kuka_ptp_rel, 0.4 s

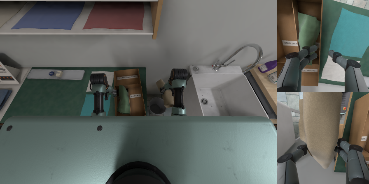R joints 0 -4 111 -4 -110 -98, 408 -221 193, 0 1 -100, -12 99 1, 55, tips 0 -42 145, 12 30 147, -12 30 147. L joints -5 -5 114 -5 -109 -84, 383 218 182, 0 0 -100, -15 99 0, 29, tips 0 24 145, 12 -23 146, -12 -23 147. Torso joints 936. Base. Head 0 66. Camera 113 0 854, 41 0 -91, 0 -100 0

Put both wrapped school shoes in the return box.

R: GRIP(40.1)
L: PTP_REL {A1 0.06, A2 -0.01, A3 -0.04, A4 -0.02, A5 -0.01, A6 0.00}
L: GRIP(29.9)
SET_base({forward -0.8, left 14.2, turn_left 0.00})
